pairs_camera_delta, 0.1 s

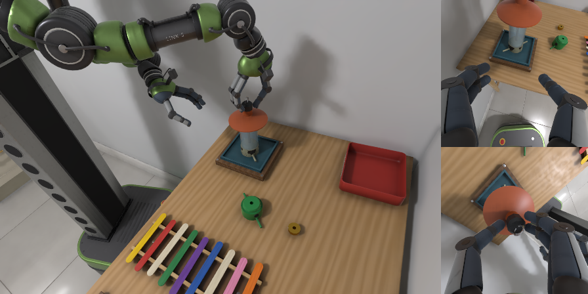R 78 -121 699, -9 78 62, -92 17 -35, 32, tips 0 -25 145, 12 24 147, -12 24 147. L -87 -111 796, 80 57 19, -33 68 -66, 82, tips 0 50 145, 12 -49 147, -12 -49 147. Base. Camera 606, -13 -72 -68

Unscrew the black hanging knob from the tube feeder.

R: position x=+0 y=+0 z=+0 grip=-21 thumb thumb_x=+0 thumb_y=+9 thumb_z=-2 index index_x=+0 index_y=-8 index_z=-2 middle middle_x=+0 middle_y=-8 middle_z=-2 | L: position x=+0 y=+0 z=+0 grip=+1 thumb thumb_x=+0 thumb_y=-1 thumb_z=+0 index index_x=+0 index_y=+0 index_z=+0 middle middle_x=+0 middle_y=+0 middle_z=+0
